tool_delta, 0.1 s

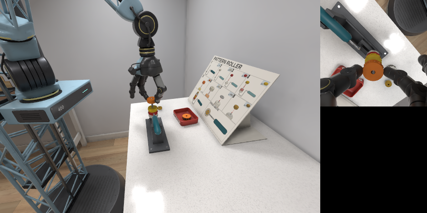R -54 257 582, 0 100 0, -78 0 63, 39, tips 0 -33 176, 30 94 176, 0 29 178, -30 96 176. Base. Camera 404, -3 47 88, 100 6 0

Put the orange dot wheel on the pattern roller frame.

R500500505500500500485t500512497i500501500m500482495r500500500
